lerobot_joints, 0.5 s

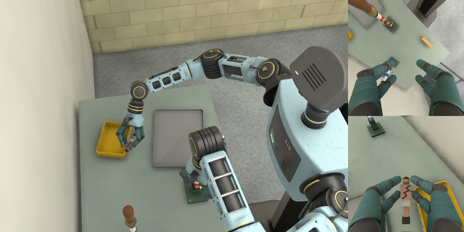R joints 46 52 -54 68 104 -58 25, 582 -293 116, 31 56 -77, 88 -48 0, 17, tips 18 -17 131, 19 16 131, -19 18 132, -19 -18 132. L joints 108 34 -78 109 -69 105 -151, 384 84 420, 1 0 -100, -64 77 0, 41, tips 19 29 131, 19 -28 131, -19 -28 131, -19 29 131. Torso joints 721. Base. Camera 533 564 1403, -9 -60 -80, -99 17 -1
{"right_j1.pos": 46.1, "right_j2.pos": 52.5, "right_j3.pos": -54.4, "right_j4.pos": 68.0, "right_j5.pos": 103.6, "right_j6.pos": -57.9, "right_j7.pos": 24.5, "right_grip.pos": 15, "right_thumb_x.pos": 18.1, "right_thumb_y.pos": -16.8, "right_thumb_z.pos": 131.0, "right_index_x.pos": 18.6, "right_index_y.pos": 16.5, "right_index_z.pos": 131.0, "right_middle_x.pos": -18.6, "right_middle_y.pos": 18.4, "right_middle_z.pos": 131.7, "right_ring_x.pos": -18.6, "right_ring_y.pos": -18.1, "right_ring_z.pos": 131.8, "left_j1.pos": 108.3, "left_j2.pos": 33.8, "left_j3.pos": -78.3, "left_j4.pos": 108.6, "left_j5.pos": -68.5, "left_j6.pos": 105.0, "left_j7.pos": -150.8, "left_grip.pos": 36, "left_thumb_x.pos": 18.9, "left_thumb_y.pos": 28.6, "left_thumb_z.pos": 131.2, "left_index_x.pos": 18.6, "left_index_y.pos": -28.3, "left_index_z.pos": 130.8, "left_middle_x.pos": -18.6, "left_middle_y.pos": -28.5, "left_middle_z.pos": 130.8, "left_ring_x.pos": -18.6, "left_ring_y.pos": 28.6, "left_ring_z.pos": 131.2, "t1.pos": 721.4, "forward.pos": 0.0, "left.pos": 0.0, "turn_left.pos": 0.0}

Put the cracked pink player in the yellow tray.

{"right_j1.pos": 46.0, "right_j2.pos": 56.1, "right_j3.pos": -56.0, "right_j4.pos": 72.7, "right_j5.pos": 92.6, "right_j6.pos": -44.5, "right_j7.pos": 52.1, "right_grip.pos": 15, "right_thumb_x.pos": 18.1, "right_thumb_y.pos": -17.0, "right_thumb_z.pos": 131.1, "right_index_x.pos": 18.6, "right_index_y.pos": 16.8, "right_index_z.pos": 131.1, "right_middle_x.pos": -18.6, "right_middle_y.pos": 10.3, "right_middle_z.pos": 128.7, "right_ring_x.pos": -18.6, "right_ring_y.pos": -9.9, "right_ring_z.pos": 128.7, "left_j1.pos": 108.3, "left_j2.pos": 33.8, "left_j3.pos": -78.3, "left_j4.pos": 108.6, "left_j5.pos": -68.6, "left_j6.pos": 105.0, "left_j7.pos": -150.8, "left_grip.pos": 37, "left_thumb_x.pos": 18.9, "left_thumb_y.pos": 28.9, "left_thumb_z.pos": 131.2, "left_index_x.pos": 18.6, "left_index_y.pos": -28.4, "left_index_z.pos": 130.8, "left_middle_x.pos": -18.6, "left_middle_y.pos": -28.7, "left_middle_z.pos": 130.6, "left_ring_x.pos": -18.6, "left_ring_y.pos": 28.3, "left_ring_z.pos": 131.3, "t1.pos": 721.4, "forward.pos": 0.0, "left.pos": 0.0, "turn_left.pos": 0.0}
